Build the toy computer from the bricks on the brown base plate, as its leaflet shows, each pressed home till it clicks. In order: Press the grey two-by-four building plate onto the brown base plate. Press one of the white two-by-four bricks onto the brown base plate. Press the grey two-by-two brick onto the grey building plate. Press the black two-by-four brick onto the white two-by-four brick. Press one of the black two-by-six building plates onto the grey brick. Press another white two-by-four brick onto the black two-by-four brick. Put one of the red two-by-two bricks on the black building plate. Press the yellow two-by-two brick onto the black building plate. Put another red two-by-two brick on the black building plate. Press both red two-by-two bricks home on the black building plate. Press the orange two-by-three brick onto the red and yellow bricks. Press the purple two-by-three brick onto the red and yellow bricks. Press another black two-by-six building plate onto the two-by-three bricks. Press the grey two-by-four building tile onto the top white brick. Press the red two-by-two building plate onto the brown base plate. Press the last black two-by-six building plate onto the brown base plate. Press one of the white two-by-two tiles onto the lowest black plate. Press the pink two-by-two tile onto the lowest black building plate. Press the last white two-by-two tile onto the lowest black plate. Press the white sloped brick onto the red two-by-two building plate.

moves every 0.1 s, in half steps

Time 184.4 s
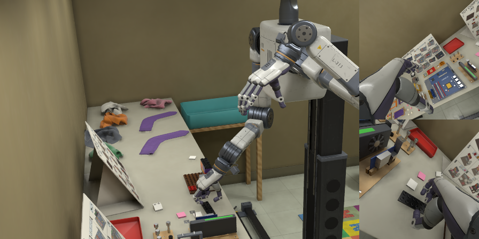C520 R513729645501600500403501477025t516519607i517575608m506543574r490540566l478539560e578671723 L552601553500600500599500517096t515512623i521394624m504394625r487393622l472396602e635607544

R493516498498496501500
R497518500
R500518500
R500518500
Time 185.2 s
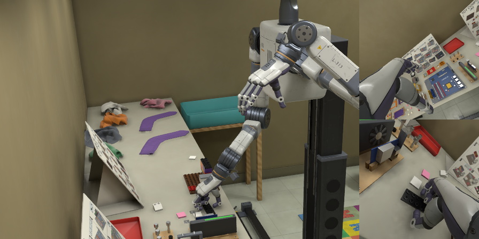C520 R512736644500600500403500475025t516519607i517575608m506543574r490540566l478539560e575671723 L552601553500600500599500517096t515512623i521394624m504394625r487393622l472396602e635607544

hold
hold
Rt501505500i500495500
hold
Ri501495500
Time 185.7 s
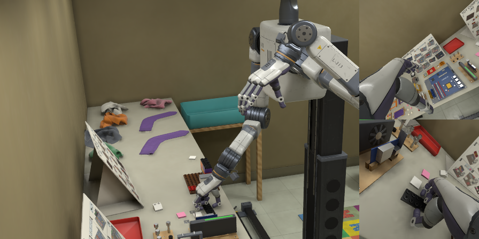C520 R512736644500600500403500475020t517522607i517571608m506543574r490540566l478539560e575671723 L552601553500600500599500517096t515512623i521394624m504394625r487393622l472396602e635607544

Ri500495500
Ri501495500
Rt500502499i500495500
Rt500503500i500495500
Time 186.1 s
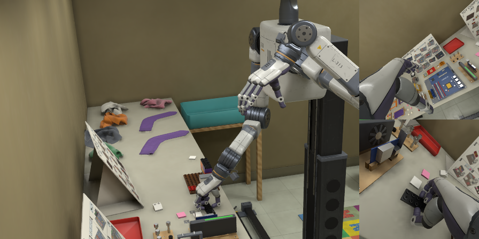C520 R512735644500600500403500475016t517524607i517566608m506543574r490540566l478539560e575671723 L552601553500600500599500517096t515512623i521394624m504394625r487393622l472396602e635607544

Rt500501499i500498499
R500502500t500504499i501496498m501500498r500500498l501500498
Rt500505498i501495497m501500497r500500497
Rt500507498i501493497m500500497r500500497l501500497
Ri501492497m500500497r500500497
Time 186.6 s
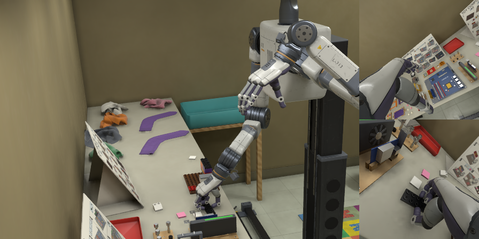C520 R513735644500600500403500475015t517525607i517567608m506543571r490540564l479539558e575671723 L552601553500600500599500517096t515512623i521394624m504394625r487393622l472396602e635607544

Rt501507497m500500497r500500497l500500498
Rt501508497i502490496m500500497r500500497l500500498
R500494500
R500482500t501509497i502489496m500500497r500501497l500501498
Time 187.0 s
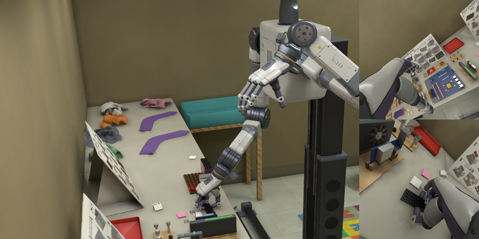C520 R513735644500600500403500475015t517525607i518567608m506543568r490540560l479539555e575671723 L552601553500600500599500517096t515512623i521394624m504394625r487393622l472396602e635607544

R492468506
R477458516500502500500t500510496m500500497r500501498l500501498
R451462536
R427474553500504500500m500501498r499501498l500501498
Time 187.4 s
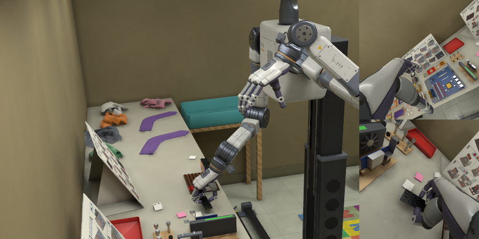C520 R508728647500600500403500476015t517525607i518566609m506543565r490541558l479540553e574671726 L552601553500600500599500517096t515512623i521394624m504394625r487393622l472396602e635607544

R410488570
R406492574500504500500
R413494583i502489495m500501499r500501499l500501499e452488551
R428492595500504500500e462488563
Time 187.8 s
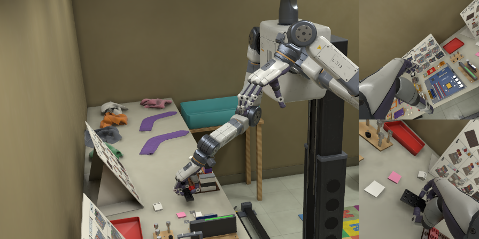C520 R491726662500600500402500478016t517525607i518566609m506544563r490542556l478542551e565670734 L551601553500600500599500517096t515512623i521394624m504394625r487393622l472396602e635607544

R454492607500504500500e483488577
R482492615500504500500e508488587
R508492619500504500500e529486596
R528494617e542482600
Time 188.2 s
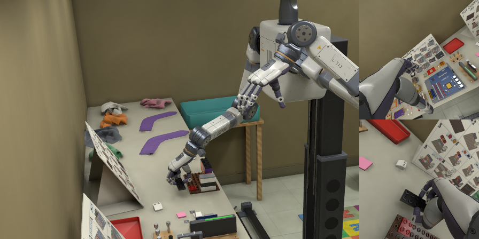C520 R486725683500600500402500481016t517525607i518566609m506545563r490543556l478542551e565667750 L551601553500600500599500517096t515512623i521394624m504394625r487393622l472396602e635607544

R540494613500504500500e548476598
R543494610
R536508590500504500500
R525530560
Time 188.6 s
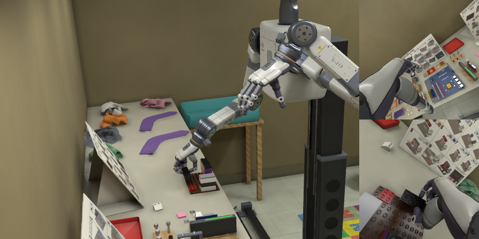C520 R493724704500600500401500483016t517525607i518566609m506545563r490543556l478542551e574662768 L552601553500600500599500517096t515512623i521394624m504394625r487393622l472396602e635607544

R512542527
R502538509
R500524500
hold
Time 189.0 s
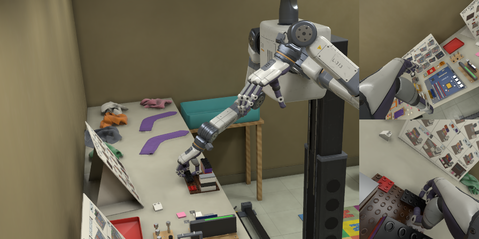C520 R495731708500600500401500484016t517525607i518566609m506545563r490543556l478542551e576662769 L552601553500600500599500517096t515512623i521394624m504394625r487393622l472396602e635607544

hold
hold
R500504500500504500500
R500508500500508500500
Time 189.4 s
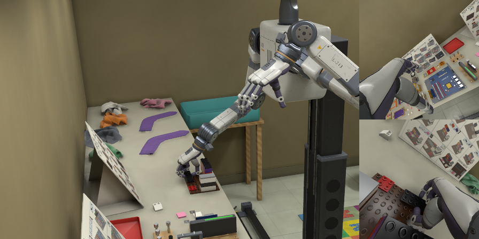C520 R495731708500600500401500484016t517525607i518566609m506545563r490543556l478542551e576662768 L552601553500600500599500517096t515512623i521394624m504394625r487393622l472396602e635607544

R500510500
R500510500
hold
hold
